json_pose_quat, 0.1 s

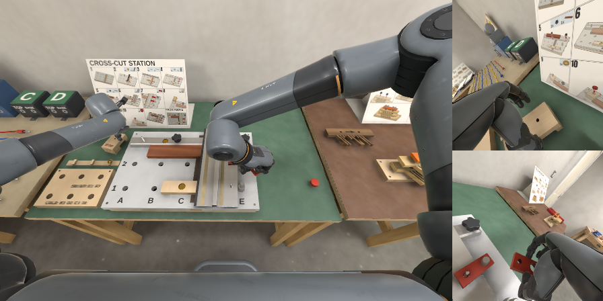R 416 -90 139, 0 -2 -100, 30 -95 2, 14, tips 17 25 108, 26 66 109, 6 45 64, -13 42 57. L 626 498 64, 1 1 -100, -28 -96 -1, 70, tips 17 -3 123, 27 -90 125, 6 -90 125, -16 -91 121. Base. Head 0 53. Camera 124 1 624, 60 0 -80, 0 -100 0
{"right": {"position": [0.416, -0.090, 0.139], "rotation": [0.009, 0.989, 0.150, 0.000], "gripper": 0.014, "thumb": [0.017, 0.025, 0.108], "index": [0.026, 0.066, 0.109], "middle": [0.006, 0.045, 0.064], "ring": [-0.013, 0.042, 0.057]}, "left": {"position": [0.626, 0.498, 0.064], "rotation": [0.003, -0.990, 0.143, -0.006], "gripper": 0.070, "thumb": [0.017, -0.003, 0.123], "index": [0.027, -0.090, 0.125], "middle": [0.006, -0.090, 0.125], "ring": [-0.016, -0.091, 0.121]}, "base": [0.000, 0.000, 0.000], "head": [0.002, 0.925]}

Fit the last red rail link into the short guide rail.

{"right": {"position": [0.405, -0.075, 0.135], "rotation": [0.009, 0.952, 0.307, 0.001], "gripper": 0.000, "thumb": [0.018, 0.029, 0.106], "index": [0.025, 0.060, 0.106]}, "left": {"thumb": [0.017, -0.004, 0.123], "middle": [0.006, -0.091, 0.125], "ring": [-0.016, -0.090, 0.121]}, "head": [0.004, 0.925]}
